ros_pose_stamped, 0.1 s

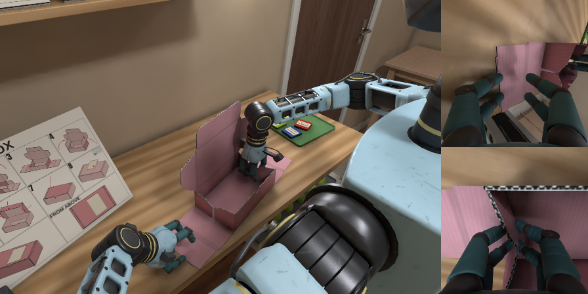R 451 -105 19, 1 0 -100, -22 98 0, 0, tips 18 -6 131, 19 7 130, -19 6 129, -19 -7 131. L 381 223 30, 14 -66 -74, 15 -73 67, 35, tips 19 25 132, 19 -26 131, -19 -26 131, -19 25 131. Base. Camera 7 426 659, 59 -52 -61, -66 -75 1
right_pose: {position: {x: 0.4509, y: -0.1053, z: 0.0189}, orientation: {x: -0.110, y: 0.994, z: -0.001, w: 0.007}}
right_gripper: {position: 0.0000}
right_thumb: {thumb_x: 0.0176, thumb_y: -0.0062, thumb_z: 0.1307}
right_index: {index_x: 0.0186, index_y: 0.0072, index_z: 0.1304}
right_middle: {middle_x: -0.0186, middle_y: 0.0060, middle_z: 0.1293}
right_ring: {ring_x: -0.0186, ring_y: -0.0074, ring_z: 0.1307}
left_pose: {position: {x: 0.3806, y: 0.2234, z: 0.0295}, orientation: {x: 0.928, y: 0.095, z: 0.037, w: 0.357}}
left_gripper: {position: 0.0350}
left_thumb: {thumb_x: 0.0186, thumb_y: 0.0253, thumb_z: 0.1316}
left_index: {index_x: 0.0186, index_y: -0.0259, index_z: 0.1308}
left_middle: {middle_x: -0.0186, middle_y: -0.0257, middle_z: 0.1309}
left_ring: {ring_x: -0.0186, ring_y: 0.0254, ring_z: 0.1312}
base: {forward: 0.0000, left: 0.0000, turn_left: 0.000}

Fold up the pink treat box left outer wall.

right_pose: {position: {x: 0.4505, y: -0.1062, z: 0.0108}, orientation: {x: -0.111, y: 0.994, z: -0.001, w: 0.001}}
right_gripper: {position: 0.0004}
right_thumb: {thumb_x: 0.0185, thumb_y: 0.0075, thumb_z: 0.1239}
right_index: {index_x: 0.0186, index_y: -0.0133, index_z: 0.1189}
right_middle: {middle_x: -0.0186, middle_y: -0.0128, middle_z: 0.1192}
right_ring: {ring_x: -0.0186, ring_y: 0.0155, ring_z: 0.1187}
left_pose: {position: {x: 0.3816, y: 0.2205, z: 0.0310}, orientation: {x: 0.927, y: 0.095, z: 0.036, w: 0.360}}
left_gripper: {position: 0.0355}
left_index: {index_x: 0.0186, index_y: -0.0256, index_z: 0.1316}
left_middle: {middle_x: -0.0186, middle_y: -0.0256, middle_z: 0.1315}
left_ring: {ring_x: -0.0186, ring_y: 0.0258, ring_z: 0.1316}
base: {forward: 0.0000, left: 0.0000, turn_left: -0.001}
